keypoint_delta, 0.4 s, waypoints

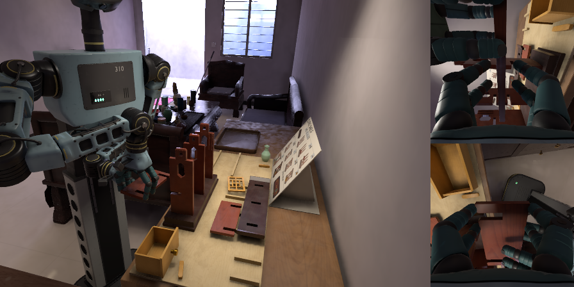R -230 454 697, -7 100 -2, -94 -6 35, 74, tips 19 -45 131, 19 45 131, -19 45 132, -19 -45 132. L -218 467 767, 94 5 -35, -6 100 -3, 33, tips 19 24 131, 19 -25 131, -19 -24 131, -19 24 131. Base. Camera 628, 1 39 92, 100 -3 0

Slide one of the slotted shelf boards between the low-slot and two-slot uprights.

R500500500485498505514500495t500518499i500472497m500473497r500527497 L500500500501480500499520499t500489500i500510500m500509500r500490500 B500500500
